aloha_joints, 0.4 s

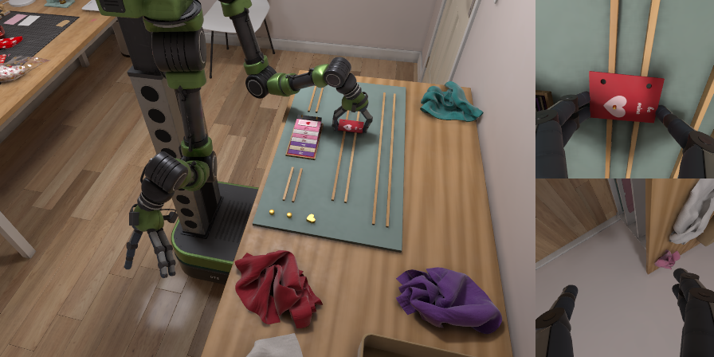R joints 78 5 135 -35 -111 -65, 119 -687 160, 16 -74 -65, 90 -16 41, 126, tips 0 -75 146, 12 74 147, -12 74 147. L joints -21 11 111 -13 -84 -162, 542 69 28, 0 0 -100, 100 -1 0, 85, tips 0 50 145, 12 -52 146, -12 -53 146. Torso joints 584. Base. Camera 540 -1070 985, -19 64 -74, 97 24 -4
[-0.367, 0.187, 1.936, -0.227, -1.458, -2.836, 0.68, 0.000, 0.050, 0.145, 0.012, -0.052, 0.146, -0.012, -0.053, 0.146, 1.365, 0.089, 2.361, -0.614, -1.937, -1.131, 1.00, 0.000, -0.075, 0.146, 0.012, 0.074, 0.147, -0.012, 0.074, 0.147, 0.584, 0.000, 0.000, 0.000]

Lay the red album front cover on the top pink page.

[-0.381, 0.232, 2.028, -0.235, -1.594, -2.856, 0.56, 0.000, 0.041, 0.145, 0.012, -0.043, 0.147, -0.012, -0.044, 0.146, 1.365, 0.089, 2.361, -0.614, -1.937, -1.131, 1.00, 0.000, -0.075, 0.146, 0.012, 0.074, 0.147, -0.012, 0.074, 0.147, 0.584, 0.000, 0.000, 0.000]
